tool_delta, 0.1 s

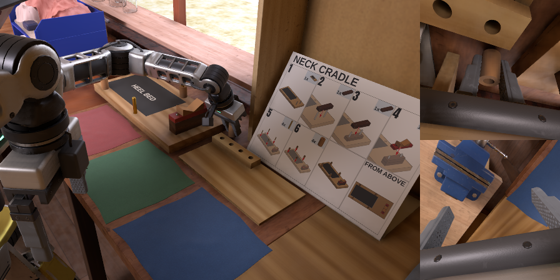R -191 362 358, 0 100 0, 8 0 100, 110. L 77 603 959, 29 91 29, -71 0 71, 24. Base. Camera 1517, 1 56 83, 100 -1 0

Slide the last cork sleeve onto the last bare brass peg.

R500500500 L499500496500500500476 B500500500
